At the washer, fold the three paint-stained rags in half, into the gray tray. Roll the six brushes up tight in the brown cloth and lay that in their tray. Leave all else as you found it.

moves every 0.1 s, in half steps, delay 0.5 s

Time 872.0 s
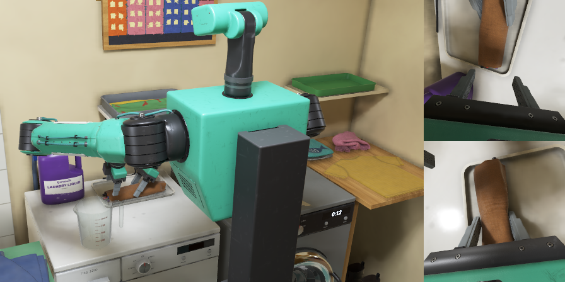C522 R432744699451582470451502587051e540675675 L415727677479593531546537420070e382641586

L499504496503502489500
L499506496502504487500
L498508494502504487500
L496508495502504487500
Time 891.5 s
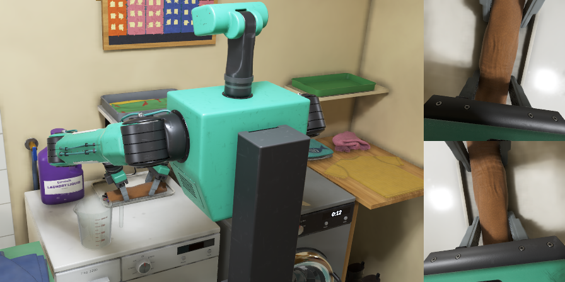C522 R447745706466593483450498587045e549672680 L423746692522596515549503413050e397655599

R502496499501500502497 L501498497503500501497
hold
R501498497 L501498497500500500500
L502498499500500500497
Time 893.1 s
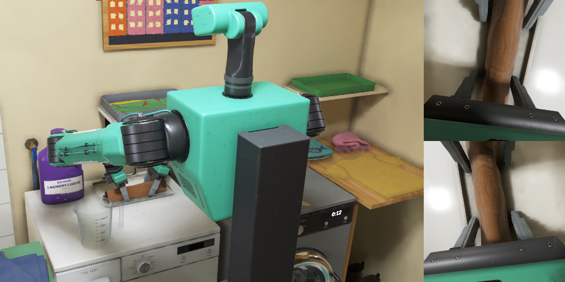C522 R446745707465593484450496587068e549672680 L423745693522596517549504413068e397655599

R502488499515500508500 L499488498515500508500
R502488499513500508500 L502488499515500508500
R499488498511500509500 L502488499513500506500e492492494
R501490497511500507500 L501488497511500507500e492488496
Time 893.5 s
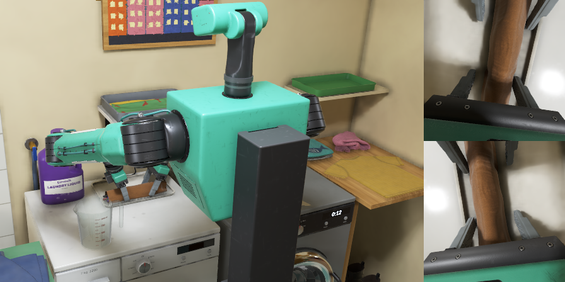C522 R446744707463592489451491586071e551672681 L423744694519596522549510413073e396654599

R503488497513500506500 L502486499513500506500
R503486497513500506500e513496506 L503488497513500506500
R503486497511500507500 L503488495511500507500
R501488497508500506500 L503488497508500506500
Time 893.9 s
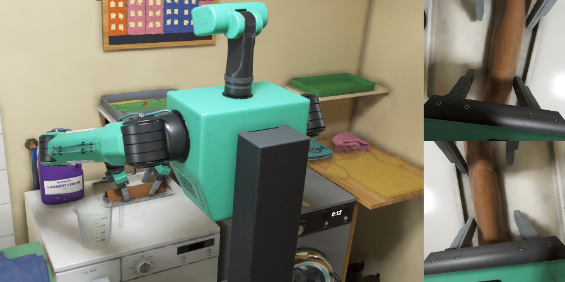C522 R446742707458591498451479585071e556672682 L422742694513594531548522415073e393653595

R501492497506500504500 L501490497507500502500
L501494497504500501500
hold
hold
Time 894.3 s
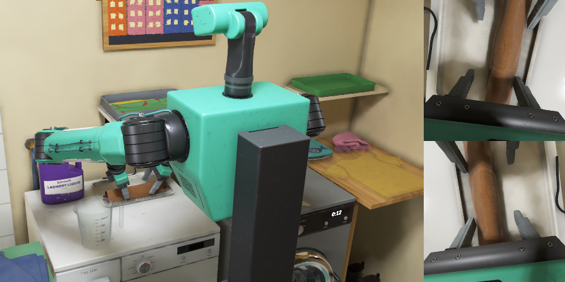C522 R446739707453588506453469582071e560672683 L422740694509591539547531417073e390651593

hold
hold
hold
hold
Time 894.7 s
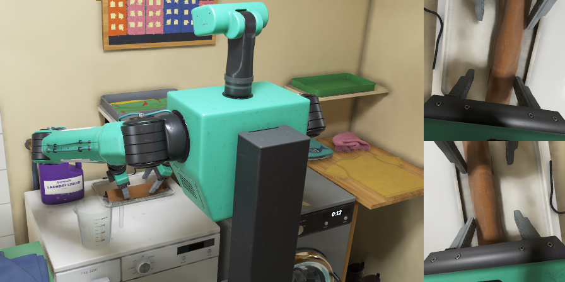C522 R446738707451587509453465581071e562672683 L423739694507590543546535419073e388650591

hold
hold
hold
hold
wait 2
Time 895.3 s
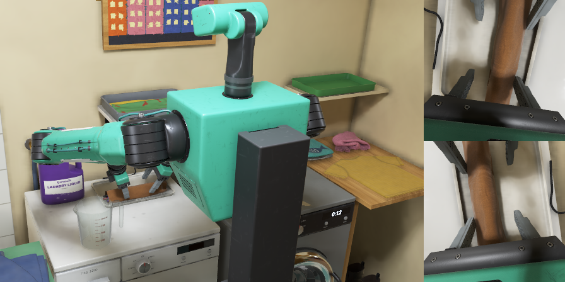C522 R446738707451587509453465581071e562672683 L423739694507590543546535419073e388650591

hold
R503496497503500501497 L503496497501500502497
R504496494504500501500 L503496495503500501500
R504494492505500503497 L504494492505500503497
R504494492505500503497 L506494492505500503500
R506494492505500503497 L508494491505500503497
R505494490503500503497 L508494491
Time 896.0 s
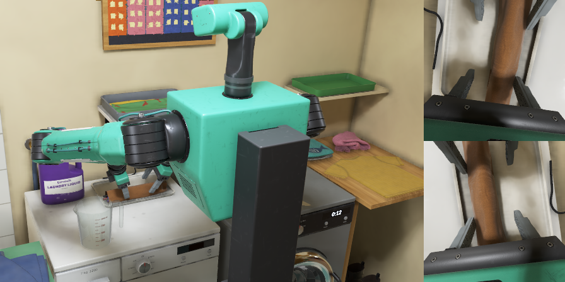C522 R446738707451587509453465581071e562672683 L423739694507590543546535419073e388650591

R508494491503500501497 L505496490503500501497
R508496491500500500497 L505496490
R506496492500500500497 L505496490501500502497
R505496490500500500497 L506494492
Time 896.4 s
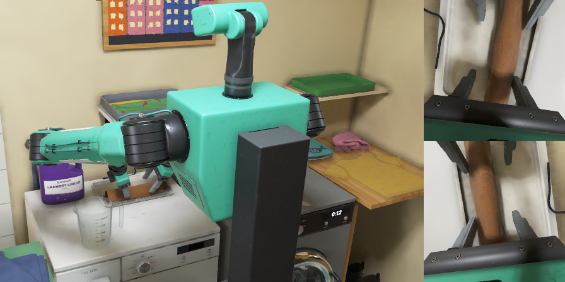C522 R446737706450586512454462580064e564673683 L423738693505589546546539420064e388650590

R504496492500500500497 L504496492500500500497
R504496492500500500497 L504496494
R503496495500500500497 L503498495500500500497
R501498497500500500497 L503498497
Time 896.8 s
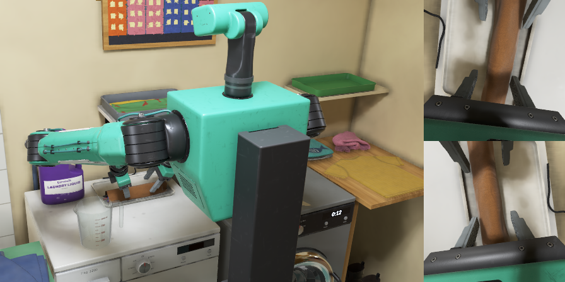C522 R448737705449585513454460580058e566673683 L424737691504588547545540421058e387650588

R502498499500500500497 L501498497500500500497
R501498497500500500497
R501498497500500500497 L502498499500500500497
R501498497500500500497
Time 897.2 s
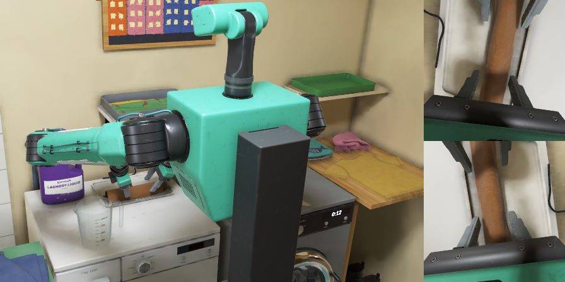C522 R448736703449585513454460580052e567673683 L425737690504588547545540421052e386650588

R499498498500500500497 L501498497500500500497
R499498498500500500497 L501498497
hold
hold
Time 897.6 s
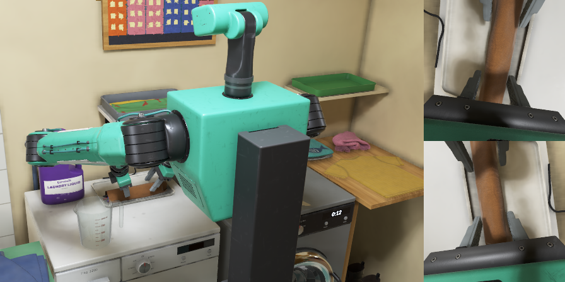C522 R448736703449585513454460580046e567673683 L425737690504588547546540421046e386650588

R501500497
L501500497497500499500
R501502497497500499500 L501502497495500497497
R502504499495500497500 L502504499495500497500
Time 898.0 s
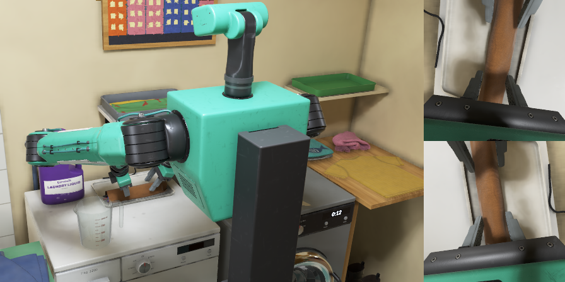C522 R448736703449585513454460580041e567673683 L425737690504588547546540421043e386650588

R502504499492500496500 L502504499495500497500
R501504497492500496500 L501504497494500496500e506496513
R501504497494500496500 L501504497492500496500
R502504499494500496500 L499504498493500498500
R500504500494500496500 L500504500495500497500
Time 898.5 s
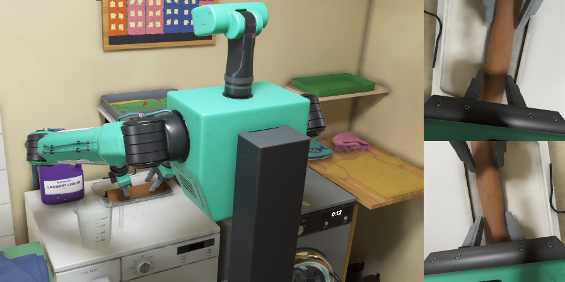C522 R448737703450586512454462580041e567673683 L425738690505589545546538420040e386650588

R500504500493500498500 L502504499494500496500
R499502498493500498500 L502504499492500496500
R502502499494500496500 L500504500492500496500
R500504500494500496500 L500504500495500497503
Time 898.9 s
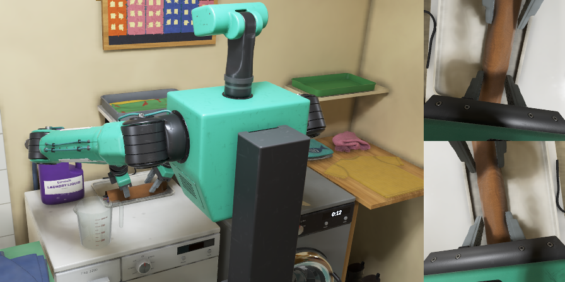C522 R448738703452588508453467582041e565673683 L425739690508591541547533418040e387649590

R500504500494500496500 L499504498495500497500
R500504500493500498503 L499504498492500496500
R501498497500500500500 L501498497500500500500
L503498497503500501500
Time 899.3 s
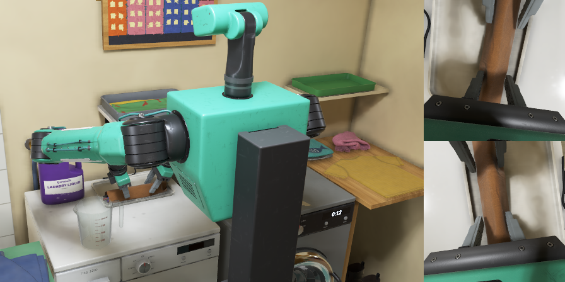C522 R448740703454589503452473584041e563673683 L425740690511593536548527416040e388650592

hold
hold
R502498499
hold
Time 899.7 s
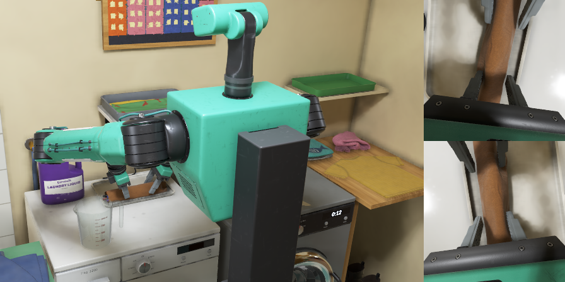C522 R447741704456590499452477585044e560673683 L424741691513594533548523416043e390650593

hold
hold
hold
hold
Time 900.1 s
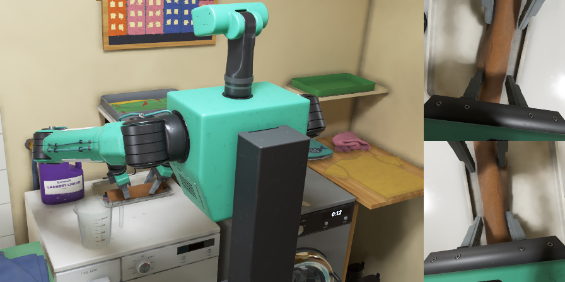C522 R447740704456590501452476584044e561673683 L425741691512593534548525416043e389650592

hold
hold
R501498497497500499500 L501500497497500499500
hold
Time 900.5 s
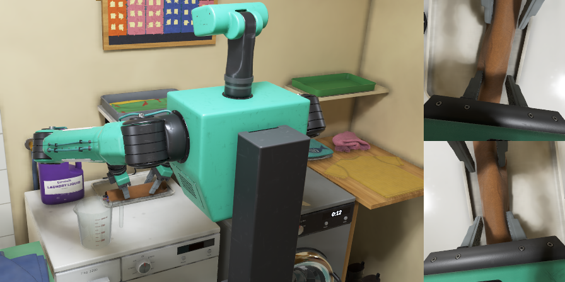C522 R448740704456590501452476584044e561673683 L425741691512593534548525416043e389650592

R500498500497500499500 L500500500497500499503
R500500500496500499500 L501500502496500499500
R500500500496500499500 L499500503495500497500
R502500499497500497500 L499498503
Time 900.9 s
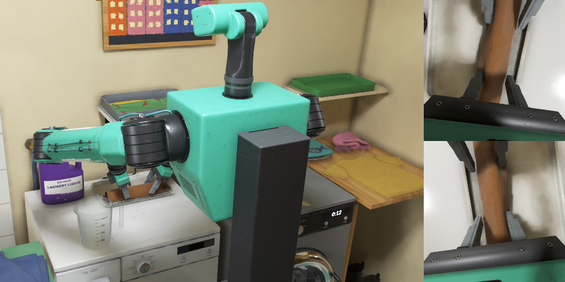C522 R448740704457590500452476584044e561673683 L425741691512593534548524416043e389650592

R500500500497500497500 L498500501497500497503
R500500500495500497500 L500500500495500497500
R501502502495500497500 L500502500495500497500
R501502502495500497500 L500504500495500497500
